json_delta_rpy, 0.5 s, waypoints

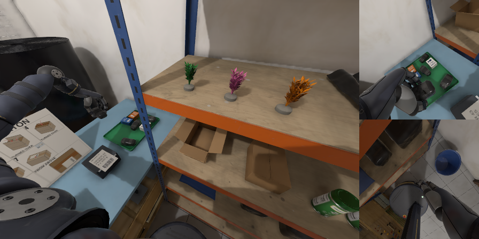R 91 -381 811, 3 88 -47, 6 -47 -88, 30, tips 56 104 74, 27 144 97, 4 153 102, -18 145 97, -40 122 85. L 464 561 1005, -23 -10 -97, -94 27 20, 37, tips 15 -19 124, 21 -71 125, 4 -71 125, -13 -70 122, -28 -67 110. Base. Head 17 43. Camera 130 25 1401, 70 22 -68, 30 -96 0

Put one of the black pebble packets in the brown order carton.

{"right": {"position": {"x": -0.5, "y": -0.2, "z": -0.3}, "rotation": {"roll": 0.0, "pitch": -0.1, "yaw": 0.0}, "thumb": {"thumb_x": -0.1, "thumb_y": 0.2, "thumb_z": 0.5}, "middle": {"middle_x": 0.0, "middle_y": -0.4, "middle_z": 0.4}, "little": {"little_x": 0.3, "little_y": 0.0, "little_z": 0.4}}, "left": {"position": {"x": -112.8, "y": -16.4, "z": 7.5}, "rotation": {"roll": 0.3, "pitch": 2.5, "yaw": -2.5}, "grip": 0.23, "thumb": {"thumb_x": -1.1, "thumb_y": -22.2, "thumb_z": -5.1}, "index": {"index_x": -0.5, "index_y": 12.5, "index_z": -2.9}, "middle": {"middle_x": 0.3, "middle_y": 6.5, "middle_z": -2.0}, "ring": {"ring_x": 1.0, "ring_y": 4.0, "ring_z": -1.0}, "little": {"little_x": 0.1, "little_y": 0.2, "little_z": 0.0}}, "head": {"pan": -0.1, "tilt": 0.0}}
